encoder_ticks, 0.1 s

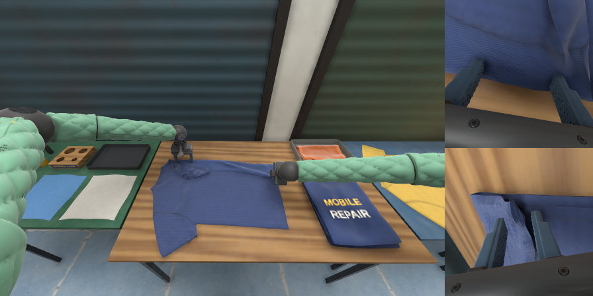R joints 80 58 -115 121 27 -58 0, 694 -280 835, 57 0 -82, -82 3 -57, 30. L joints 88 39 -116 91 87 -62 53, 817 232 817, 1 0 -100, 0 100 0, 80. Torso joints 751. Base. Head 0 41. Camera 148 -1 1517, 75 0 -67, 0 -100 0
2961,2712,744,3428,2360,1386,2049,30,3044,2496,726,3081,3033,1345,2651,80,751,0,0,2048,2049,2517

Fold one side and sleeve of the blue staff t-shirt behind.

2983,2714,732,3435,2406,1385,2031,30,3043,2496,726,3080,3033,1346,2652,80,751,0,0,2048,2049,2516
